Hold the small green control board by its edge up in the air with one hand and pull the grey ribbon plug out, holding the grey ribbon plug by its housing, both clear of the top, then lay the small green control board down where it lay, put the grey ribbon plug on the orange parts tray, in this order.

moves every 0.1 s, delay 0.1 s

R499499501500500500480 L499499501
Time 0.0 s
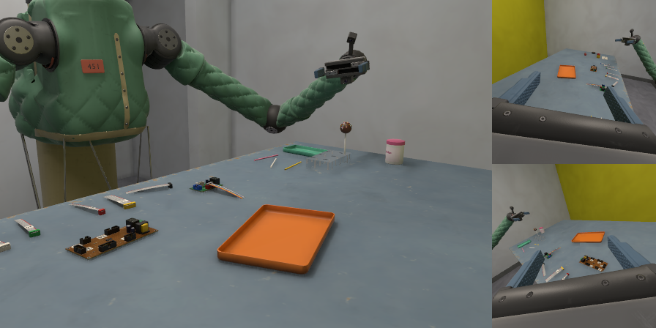C514 R389512428599507511511503401110e283591501 L560513563461507408409514540110e526566712

R504500504500501501500
R511503510500502502500 L499498501
R520507517501504504500
R528511523502507506500
R534513528501508507500e497502504
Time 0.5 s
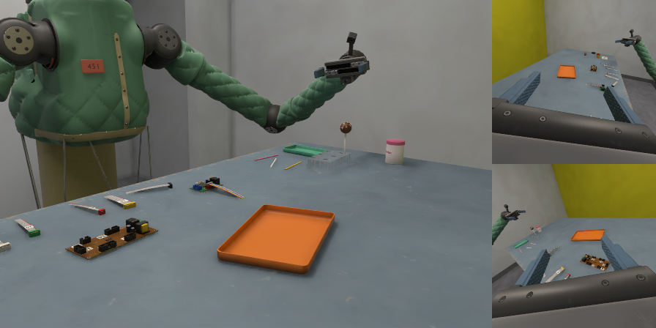C514 R395515433599511507507505400090e282592502 L560513564461507408409514540110e526566712

R538515532501508507500e500502502
R539516532502508507500e503501499
R538516531502509508500e505499496
R538515531502509508500e511500494
R537514531502508507500e517502493
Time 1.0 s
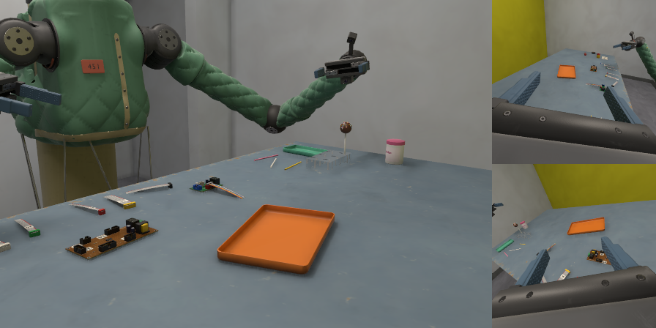C514 R413523447597523494492507401090e281592503 L560513564461507408409514540110e526566711

R537514531502508507500e524504492
R538515532502508508500e531507492
R538515532501509508500e538509492
R537516531501508508500e542511494
R536516530502508508500
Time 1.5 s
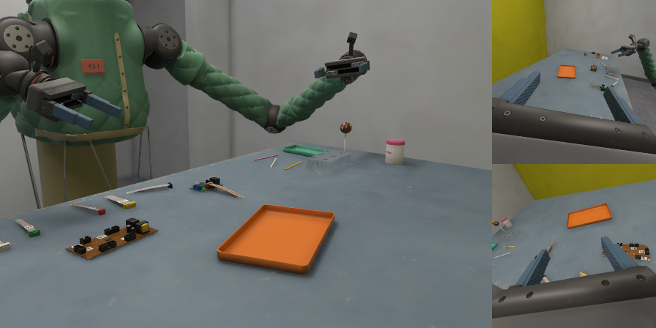C514 R435532465590538479474508404090e293595500 L560513564461507408409514540110e526566712

R535516530502508507500
R535518530502509507500
R536519531502509508500
R535520530502509508500
R534523530502508508500
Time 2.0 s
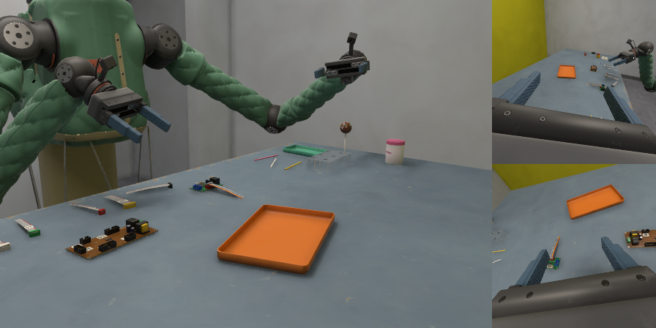C514 R455542480580551467459506409090e318601501 L561513564461507408409514540110e526566712

R531525528502508508500
R527524524502507507500
R526525523502507507500e521486482
R525527522502507506500e504456446
R522528518501507506500e501441435
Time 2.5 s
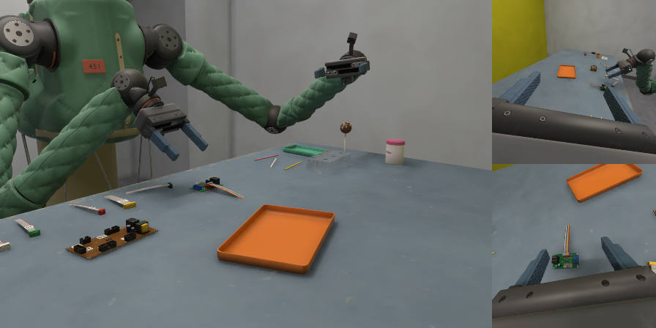C514 R470555494567561458446502416090e338603503 L561513564461507408409514540110e526566712

R515523514502505505500e507453454
R510515510502503504500e510470473
R503507505501501502500e506487488
Re503495496
hold
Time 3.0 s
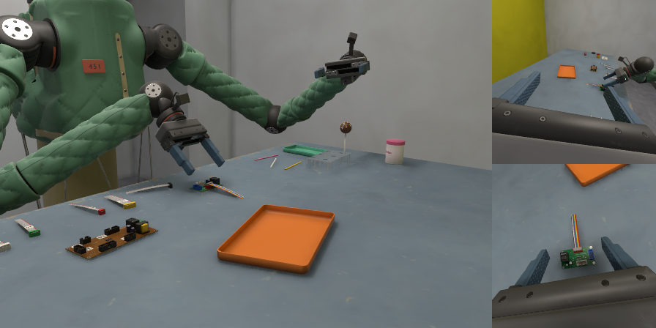C514 R477564500560566454440499420090e340584482 L560513564461507408409514540110e526566712

hold
R499499500
hold
R499498500
R499497501
hold
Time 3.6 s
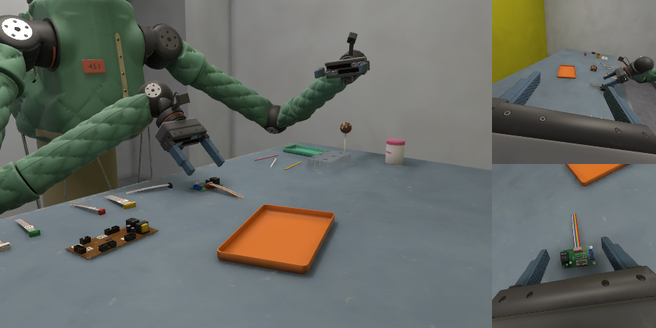C514 R477564500560566455440500420090e340583482 L561513564461507408409514540110e526566712

hold
R499500500
R502507498500502500500e500492493
R504514495500503500500e499481485
R506518493500503500500e498476480
R505520493501502500500e498478482
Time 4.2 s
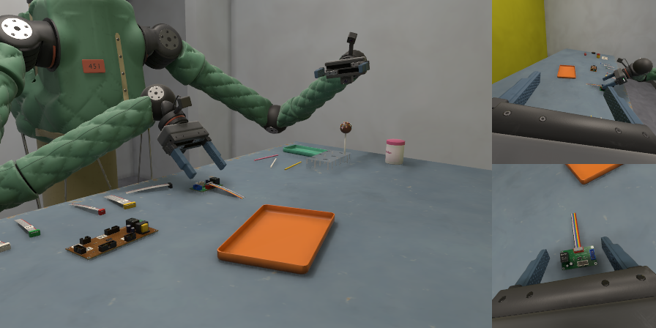C514 R478567499559566454438500421090e339580479 L560513564461507408409514540110e526566712

R503515496e499485488
R501508498e500490494
R499503500e501496498
Re502499500
hold
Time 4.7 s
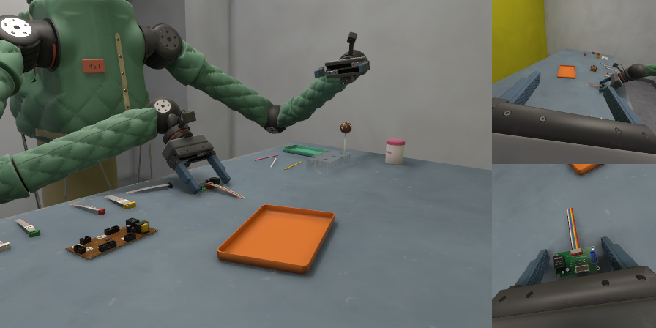C514 R480574497558567453437500423090e338572473 L560513564461507408409514540110e526566712

R499499501500500500460
R499499501500500500460
R499499500500500500460
R499499500500500500460
R499499500500500500490
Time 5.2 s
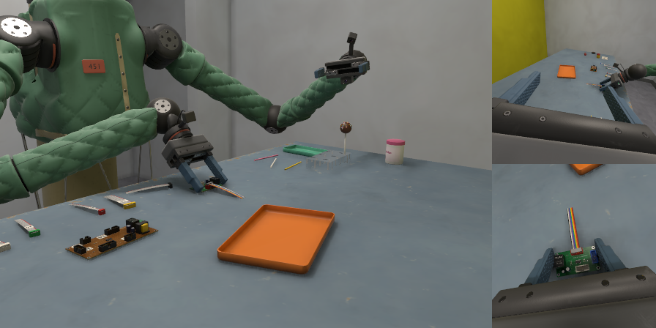C514 R480574497558567453437500423069e338572473 L560513564461507408409514540110e526566712

R499499500500500500490
R499499500500500500490
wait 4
R499489500 L491499494501502498460
R499479500500499499500 L481500486502503495460
R500472501498494499500 L469502477504505493460
R501472502495488499500 L461503472505507491460
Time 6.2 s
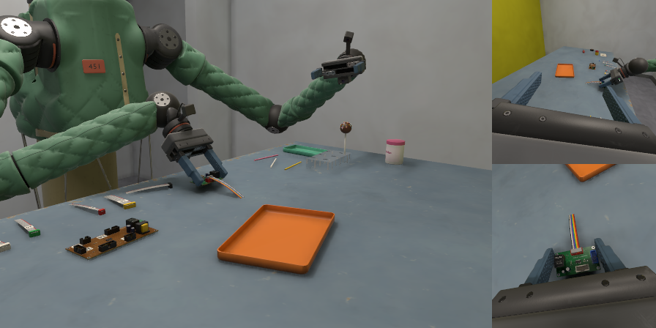C514 R480569497559566453438500422069e339571472 L556514560459511410411517543095e527565710

R502473502494483498500 L455503467506509489460
R502478502493482498500e487479487 L454503466506509489460
R502482503493482498500 L454504466506509489475
R503483503494482499500 L455504468506508489500
R503484504494482499500 L454504467506508489500
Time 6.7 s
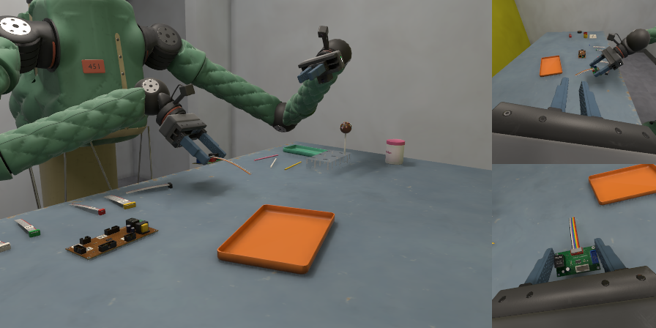C514 R482558498572560465463491408069e334561466 L534517542449528419423527558020e534561696

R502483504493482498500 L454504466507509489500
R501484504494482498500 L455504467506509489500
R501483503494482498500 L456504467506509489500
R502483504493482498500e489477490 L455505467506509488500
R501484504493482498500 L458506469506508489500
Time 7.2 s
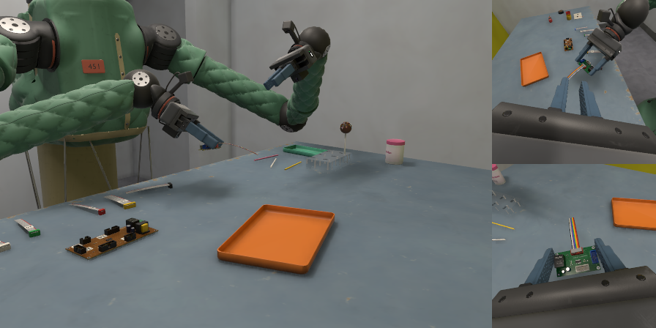C514 R484550500582555483493480402069e327552461 L511520524445547432440534572020e539557673

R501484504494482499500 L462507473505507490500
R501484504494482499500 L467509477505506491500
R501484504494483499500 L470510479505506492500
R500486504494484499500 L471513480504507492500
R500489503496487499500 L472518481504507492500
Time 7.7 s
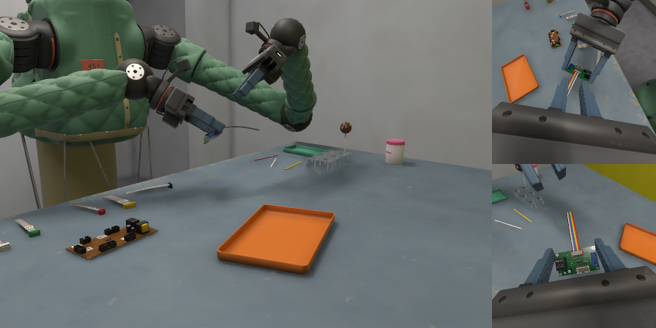C514 R485543502585552504523469408059e323539457 L493525511446563444455535582020e540553651

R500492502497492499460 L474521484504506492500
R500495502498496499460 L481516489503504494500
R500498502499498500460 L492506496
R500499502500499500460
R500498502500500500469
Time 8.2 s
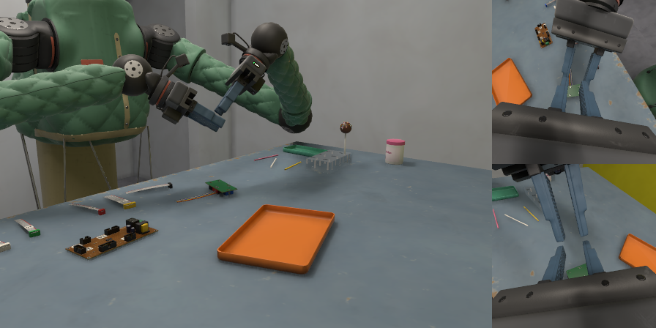C514 R485541502585551511533465412020e322535455 L484533504448570451465535587020e539552639

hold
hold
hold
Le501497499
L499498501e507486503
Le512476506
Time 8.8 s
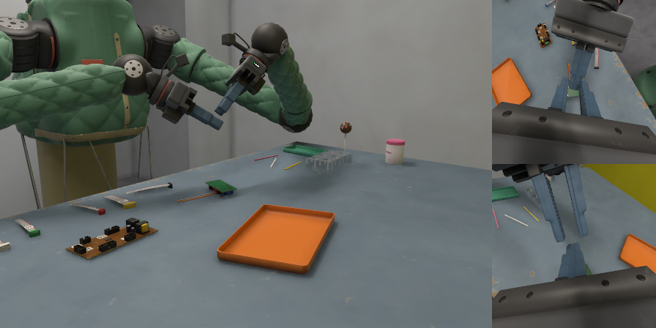C514 R485541502585551511532465412000e321535455 L484533504448570451465535587020e539552640

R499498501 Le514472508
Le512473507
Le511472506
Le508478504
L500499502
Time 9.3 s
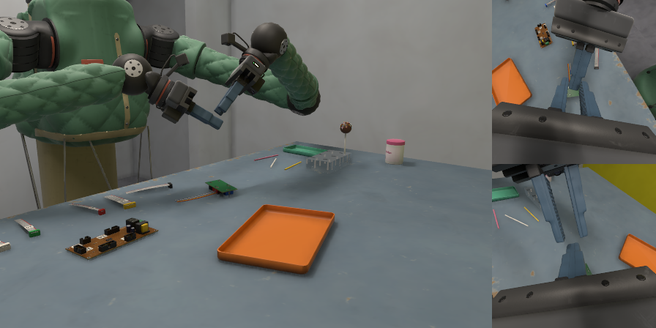C514 R485540502585551511532465412000e321534455 L484533504448570451465535587020e546537644

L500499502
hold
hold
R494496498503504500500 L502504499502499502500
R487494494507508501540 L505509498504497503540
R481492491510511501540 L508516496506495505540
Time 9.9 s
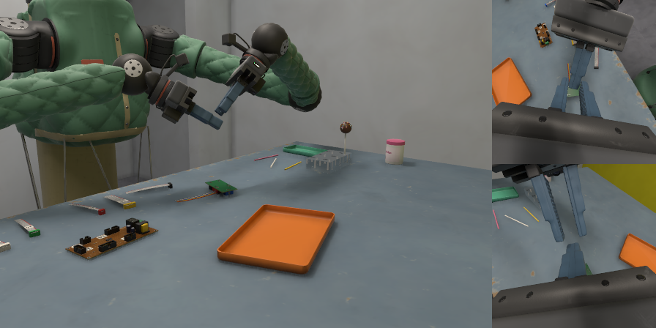C514 R484540502585551510531466411000e321535455 L484533504448570451464533587020e547535645

R479490489512512501540 L510522494508494508540
R477490488513513501540 L510528492509493509540
R477490487513514501540 L508530492510492510530e494513493
R477490488513514501539 L504531492510492510500
R477490489513514502500e482496502 L501530492510492510500
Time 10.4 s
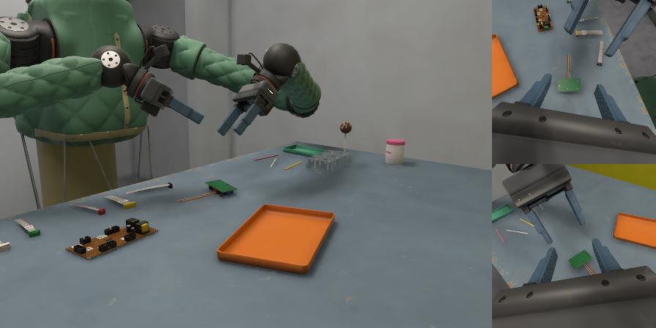C514 R473536496585552502510487401071e310536457 L489546500443569455451515586086e545540644

R477491489513514502500 L499530492510492509500
R477489488513514501500 L499527493509493508500
R478490489513513501500 L498520495506495506500
R480490490511512501500 L498513497504497504500
R483493493509510501500 L500506499502498502500
